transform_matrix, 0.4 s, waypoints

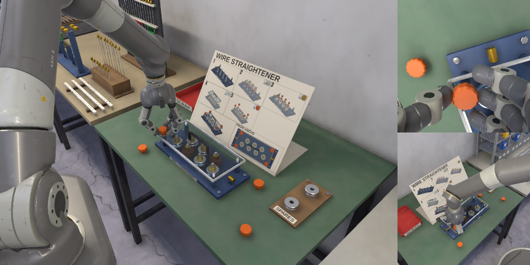R 454 422 91, 0 0 -100, 98 -18 0, 27, tips 0 -24 175, 30 18 176, 0 26 178, -30 17 176. Base. Camera 161 -420 725, 37 71 -60, 88 -48 -4
matrix: 0.176 0.984 0.004 0.454 0.984 -0.176 -0.005 0.422 -0.004 0.005 -1.000 0.091; gripper: 0.027; thumb: 0.000 -0.024 0.175; index: 0.030 0.018 0.176; middle: 0.000 0.026 0.178; ring: -0.030 0.017 0.176
base: 0.000 0.000 0.000

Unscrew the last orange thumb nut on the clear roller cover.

matrix: -0.710 0.704 0.004 0.456 0.704 0.710 -0.002 0.423 -0.004 0.001 -1.000 0.091; gripper: 0.012; thumb: 0.000 -0.016 0.172; middle: 0.000 0.017 0.176; ring: -0.030 0.018 0.176
